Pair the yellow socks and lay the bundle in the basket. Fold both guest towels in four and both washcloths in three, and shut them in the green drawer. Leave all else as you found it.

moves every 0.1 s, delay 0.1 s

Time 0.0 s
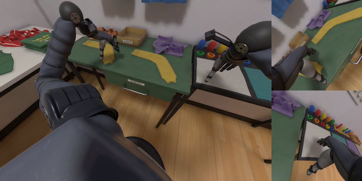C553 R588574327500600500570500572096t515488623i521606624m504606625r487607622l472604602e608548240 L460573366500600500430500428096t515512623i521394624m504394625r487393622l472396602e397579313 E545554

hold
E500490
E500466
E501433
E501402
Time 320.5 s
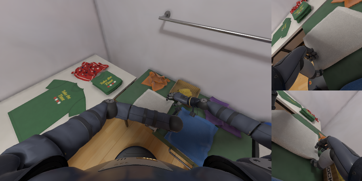C552 R567656339471593524429463559044t515517624i521576625m504576625r487577622l473579609e627585250 L529656295511599491576486437045t515483624i521424625m504423625r488424621l472421609e465598295 E500552

R500490499500501500500 L500491500500501500500e500497502
R500486499 L499486501e501488508
R500481499500501500500 L499481501500501500500e502480513
R500478499500502500500 L499478501500502500500e503477514
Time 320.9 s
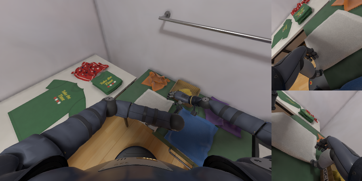C552 R567651339472593524429463560044t515517624i521576625m504576625r487577622l473579609e628582250 L529651295511599491575486436045t515483624i521424625m504423625r488424621l472421609e465596296 E500552

R500475499500503500500 L499476502501503501500e502474514
R499475497500504500500 L497474503501504501500e501473514
R499476497500506500500 L492474505502507502500e497472515
R498477497501508501500 L488476508503509503500e493473514
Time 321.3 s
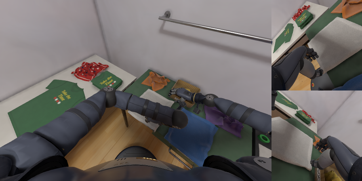C552 R566640338473593526433463564044t515517624i521576625m504576625r487577622l473579609e631573249 L528640296509599492572488432045t515483624i521424625m504423625r488424621l472421609e466585303 E500552

R497482497501507501500 L487481509503508502500e491478511
R497488497500505500500 L488487508502506502500e491484508
R498490497500504500500 L489490507502505502500e492488506
R499490498500504501500 L489490507502504501500e490489506
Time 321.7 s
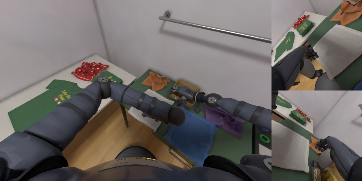C552 R566633337475592530439462570044t515517624i521576625m504576625r487577622l473579609e634565248 L523632300505600495564493423045t515483624i521424625m504423625r488424621l472421609e462575308 E500552

R497490496500504501500 L488489508502505501500
R496490496501505501500 L485488509502505502500
R496490496501505500500 L483489510502505502500
R497490496500506500500 L483489511503506502500
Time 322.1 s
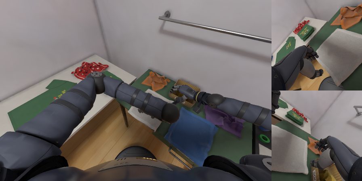C552 R565628335476592532444460573044t515517624i521576625m504576625r487577622l473579609e635563245 L516627304503600498558497419045t515483624i521424625m504423625r488424621l472421609e457570310 E500552

R497488496500507501500 L477487514503508502500e476480507
R496487495501508501500 L470485518504509503500e472464508
R495488495501509500500 L467486519504510503500e470455506
R495490495501510500500 L468488517504510503500e468464503
